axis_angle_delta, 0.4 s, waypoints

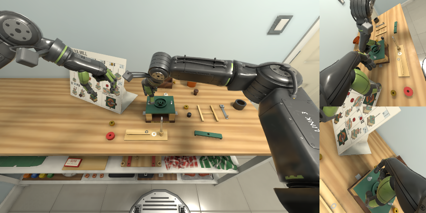R 506 59 138, -9 3 -100, 92 37 -8, 35, tips 14 13 113, 15 82 114, 6 44 74, -9 40 65, -21 39 58. L 430 211 243, 0 -1 -100, -43 90 0, 44, tips 15 -17 124, 24 -76 125, 7 -77 126, -10 -40 66, -21 -39 59. Base. Head 0 46. Camera 104 2 500, 70 0 -72, 0 -100 0

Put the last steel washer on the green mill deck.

right position: -7.7 -0.9 0.3; rotation: -0.68 0.08 0.73 18.0; gripper: 3.8; thumb: 0.0 -0.2 0.0; index: 0.0 0.1 0.0; middle: 0.0 0.0 0.0; ring: 0.0 0.0 0.1; little: 0.0 0.0 0.1
left position: 0.0 0.0 0.0; rotation: 0.98 -0.17 0.05 0.1; gripper: 4.4; thumb: 0.0 0.0 0.0; index: 0.0 0.0 0.0; middle: 0.0 -0.1 0.0; ring: 0.0 0.0 0.0; little: 0.0 0.0 0.0
base: 0.0 0.0 0.0
head: 0.1 0.0
